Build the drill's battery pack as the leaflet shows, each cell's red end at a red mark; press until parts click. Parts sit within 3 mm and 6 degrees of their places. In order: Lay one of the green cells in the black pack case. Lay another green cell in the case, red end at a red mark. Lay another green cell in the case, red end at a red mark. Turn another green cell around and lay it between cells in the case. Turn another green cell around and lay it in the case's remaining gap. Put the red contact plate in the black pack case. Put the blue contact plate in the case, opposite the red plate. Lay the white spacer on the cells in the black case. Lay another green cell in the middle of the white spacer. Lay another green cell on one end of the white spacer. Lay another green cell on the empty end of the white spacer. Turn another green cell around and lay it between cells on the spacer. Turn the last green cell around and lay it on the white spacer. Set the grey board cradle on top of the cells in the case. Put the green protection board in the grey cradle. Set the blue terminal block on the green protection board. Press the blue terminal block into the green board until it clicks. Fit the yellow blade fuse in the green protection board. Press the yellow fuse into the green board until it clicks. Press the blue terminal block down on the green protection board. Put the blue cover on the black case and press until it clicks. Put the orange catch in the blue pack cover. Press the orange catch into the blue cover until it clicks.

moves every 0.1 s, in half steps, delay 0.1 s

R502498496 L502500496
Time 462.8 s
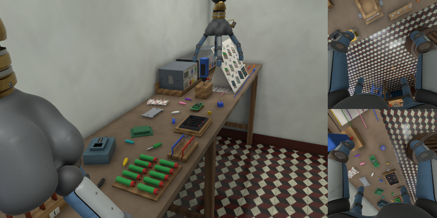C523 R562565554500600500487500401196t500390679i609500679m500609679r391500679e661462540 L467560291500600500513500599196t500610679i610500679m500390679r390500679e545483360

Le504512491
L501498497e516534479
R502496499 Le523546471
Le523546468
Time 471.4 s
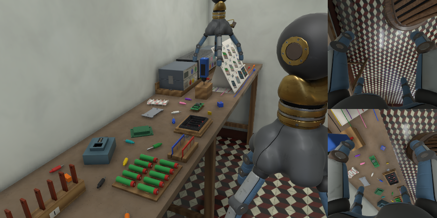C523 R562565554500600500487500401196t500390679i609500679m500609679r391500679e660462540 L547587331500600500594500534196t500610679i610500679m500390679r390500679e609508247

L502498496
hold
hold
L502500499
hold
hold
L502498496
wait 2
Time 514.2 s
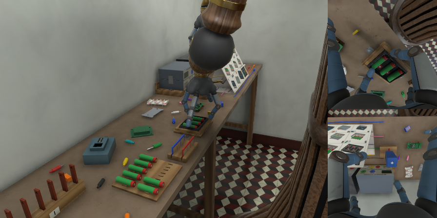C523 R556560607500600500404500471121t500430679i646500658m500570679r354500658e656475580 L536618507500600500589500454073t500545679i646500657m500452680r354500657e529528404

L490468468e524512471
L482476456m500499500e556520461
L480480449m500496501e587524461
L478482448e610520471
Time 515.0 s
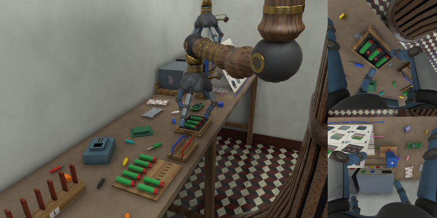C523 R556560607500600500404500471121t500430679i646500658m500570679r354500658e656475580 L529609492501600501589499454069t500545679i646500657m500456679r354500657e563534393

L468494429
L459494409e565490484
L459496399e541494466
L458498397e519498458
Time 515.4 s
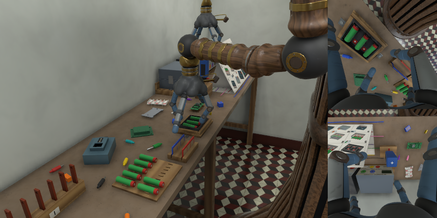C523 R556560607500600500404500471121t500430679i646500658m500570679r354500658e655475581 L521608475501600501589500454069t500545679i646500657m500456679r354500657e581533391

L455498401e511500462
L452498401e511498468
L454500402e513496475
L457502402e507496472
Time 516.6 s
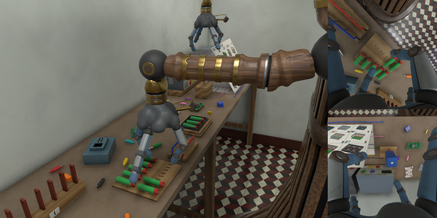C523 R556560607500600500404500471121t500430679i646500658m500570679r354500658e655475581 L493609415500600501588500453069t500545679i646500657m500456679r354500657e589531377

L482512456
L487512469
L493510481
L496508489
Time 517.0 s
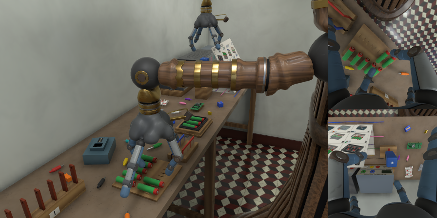C523 R556560607500600500404500471121t500430679i646500658m500570679r354500658e655475581 L488612404500600501588500453069t500545679i646500657m500456679r354500657e588531377

hold
L501502496
hold
hold
hold
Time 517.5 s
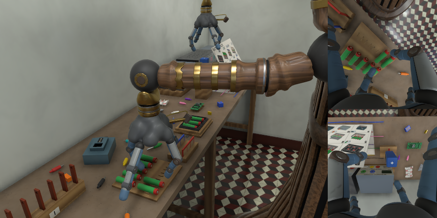C523 R556560607500600500404500471121t500430679i646500658m500570679r354500658e655475581 L488613403500600500588500453069t500545679i646500657m500456679r354500657e588531377

L501510498
L503520497500498500500
L503528497
L501530496
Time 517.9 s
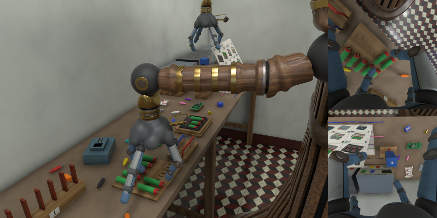C523 R556560607500600500404500471121t500430679i646500658m500570679r354500658e655475581 L488616403500600500589500454069t500545679i646500657m500456679r354500657e587531377

L504526495
L507518495500500500500
L507510495
L504506495
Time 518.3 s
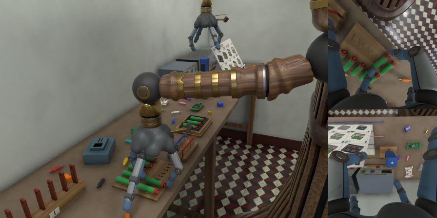C523 R556560607500600500404500471121t500430679i646500658m500570679r354500658e655475581 L489622403500600500589500454070t500545679i646500657m500456679r354500657e587531377

L503504497
hold
hold
Lt500498500m500503500
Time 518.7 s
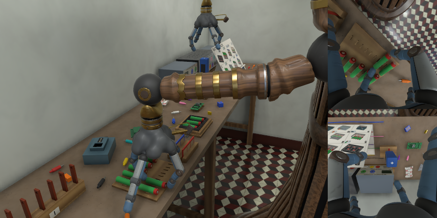C523 R556560607500600500404500471121t500430679i646500658m500570679r354500658e655475581 L489622403500600500589500454070t500545679i646500657m500456679r354500657e587531377

Lt500495500m500505500
hold
Lt500496500m500505500
Lt500499500m500502500
Lt500497499i498500502m500506498r502500502
Lt500493497i493500506m500511495r507500506
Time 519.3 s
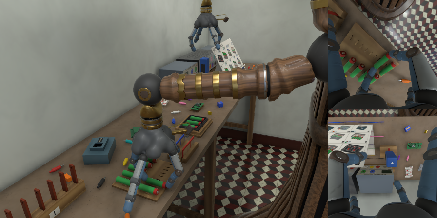C523 R556560607500600500404500471121t500430679i646500658m500570679r354500658e655475581 L489622403500600500589500454062t500541679i646500657m500459679r354500657e587531377

Lt500492497m500513495
Li492500506m500511496r508500506
Lt500491497i492500506m500511496r508500506
Li492500506r508500506
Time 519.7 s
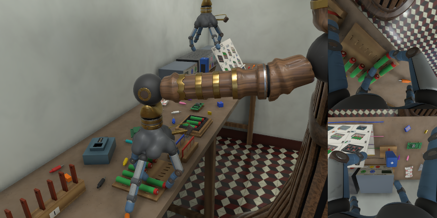C523 R556560607500600500404500471121t500430679i646500658m500570679r354500658e655475581 L489622403500600500589500454060t500540679i639500663m500461678r361500663e587531377

Li492500505r508500505
Lt500492497i492500505r508500505
L500496497i492500505r508500505
L500486497i492500505r508500505
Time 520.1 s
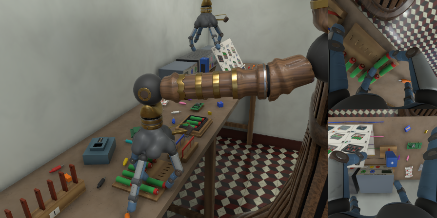C523 R556560607500600500404500471121t500430679i646500658m500570679r354500658e655475581 L489622403500600500589500454060t500540679i629500670m500461678r371500670e587531377

L502472501500502500500i492500504r509500505
L511454522500518500500
L520444545500540500500
L528454570500560500500i496500502r503500501
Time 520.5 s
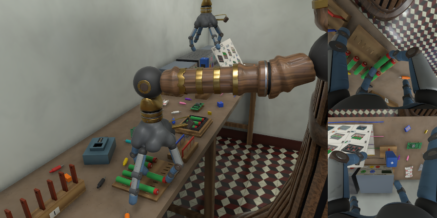C523 R556560607500600500404500471121t500430679i646500658m500570679r354500658e655475581 L490616405500600500586500449060t500540679i620500675m500461678r380500676e589531376

L535472586500574500500
L537484590500584500500
L535490589501590498500r502500501
L534494585501592498500
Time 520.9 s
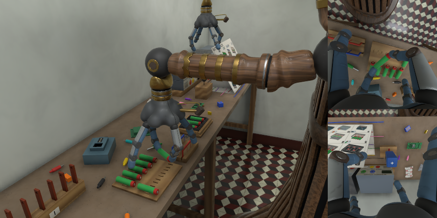C523 R556560607500600500404500471121t500430679i646500658m500570679r354500658e655475581 L497609423500600499547500412060t500540679i616500677m500461678r383500677e587531372

L532496584501592498500
L533496579501592498500
L533496576501592498500
L531498575501592498500
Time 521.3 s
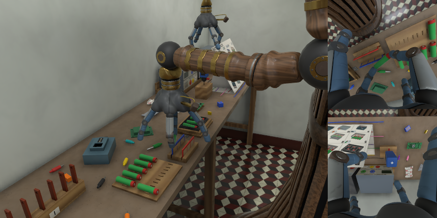C523 R556560607500600500404500471121t500430679i646500658m500570679r354500658e655475581 L504608442500600499477499403060t500540679i616500677m500461678r385500677e579532370

L530500577501592498500
L531500578503592500500
L533500579503592500500
L533500582501592498500
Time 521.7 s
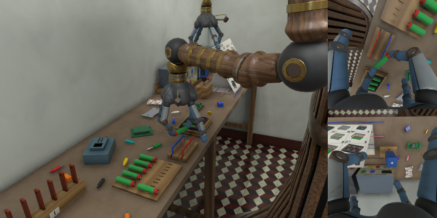C523 R556560607500600500404500471121t500430679i646500658m500570679r354500658e655475581 L511608459500600499419500441060t500540679i616500677m500461678r385500677e570534374

L535502586501590498500
L535504586503584500500
L535506583503574500500
L529508571503558500500
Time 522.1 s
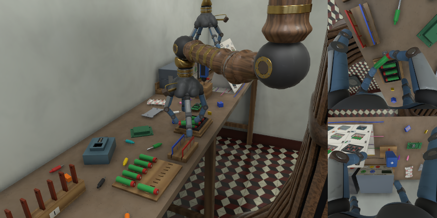C523 R556560607500600500404500471121t500430679i646500658m500570679r354500658e655475581 L518609479500600499400500506060t500540679i616500677m500461678r385500677e561535384

L522510555503542500500
L515512538503528500500
L511510525501518498500
L507508514501510498500
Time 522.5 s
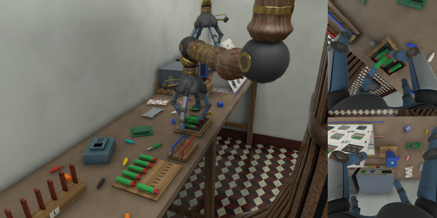C523 R556560607500600500404500471121t500430679i646500658m500570679r354500658e656475581 L523612492500600499409500541060t500540679i616500677m500461678r385500677e556534393

L505508507502506501500
L503504503
hold
hold
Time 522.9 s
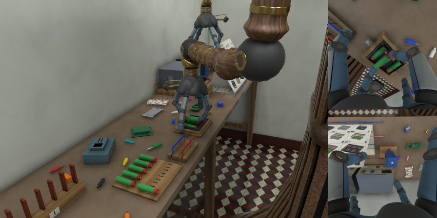C523 R556560607500600500404500471121t500430679i646500658m500570679r354500658e656475581 L525614495500600499411500546060t500540679i616500677m500461678r385500677e555534395

L500500497501500498500
hold
L500498497
hold
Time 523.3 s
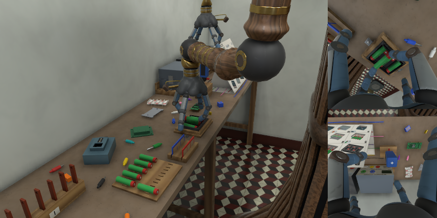C523 R556560607500600500404500471121t500430679i646500658m500570679r354500658e656475581 L525614495501600500411501546060t500540679i616500677m500461678r385500677e555534395

hold
hold
L501498496
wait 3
L501504498
L501510498
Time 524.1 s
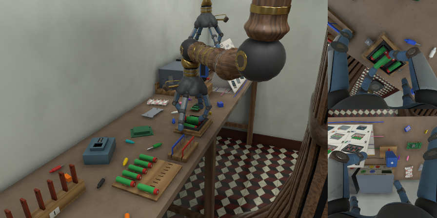C523 R556560607500600500404500471121t500430679i646500658m500570679r354500658e656475581 L524614495501600500411501546060t500540679i616500677m500461678r385500677e555534395

L503514497
L501516498
L501512498500500503500
L501506498t500493498m501508498
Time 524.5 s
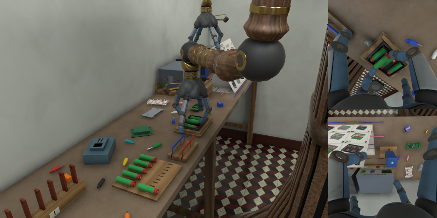C523 R556560607500600500404500471121t500430679i646500658m500570679r354500658e656475581 L525616495501600500411501546060t500540679i616500677m500461678r385500677e555534395

L503502497t500498499m500503499
Lt500501500m500499500
Lt500502500
Lt500502500m500498500
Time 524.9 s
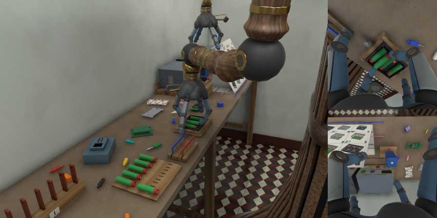C523 R556560607500600500404500471121t500430679i646500658m500570679r354500658e656475581 L525618495499600500411500546062t500541679i616500677m500460679r385500677e555534395

Lt500502500m500498500
Lt500502500i512500493m500497500r487500493
Lt500502500i517500491m500497500r483500491
Li517500490r483500490
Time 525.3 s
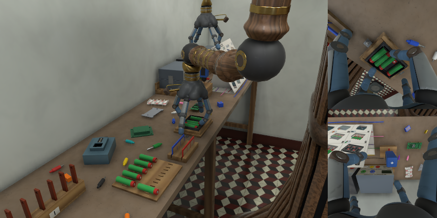C523 R556560607500600500404500471121t500430679i646500658m500570679r354500658e656475581 L525618495499600500411500546065t500543679i616500677m500458679r385500677e555534395

Li515500490r484500490
Li513500490r487500490
Li511500492r490500492
Li507500494r495500496
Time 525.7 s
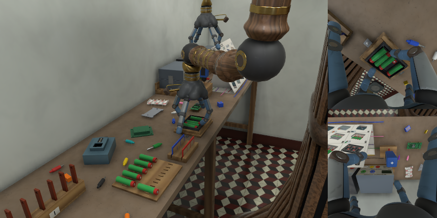C523 R556560607500600500404500471121t500430679i646500658m500570679r354500658e656475581 L525618495499600500411500546069t500544679i638500664m500456679r360500663e555534395

hold
Li502500498
L500496497r497500497
L496480492501494498500
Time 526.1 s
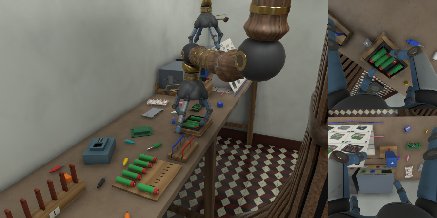C523 R556560607500600500404500471121t500430679i646500658m500570679r354500658e656475581 L525618495499600500411500546069t500544679i645500658m500456679r356500660e555534395

L493464481500486500500
L481462451500466500500
L471468422500446500500
L464476405500432500500
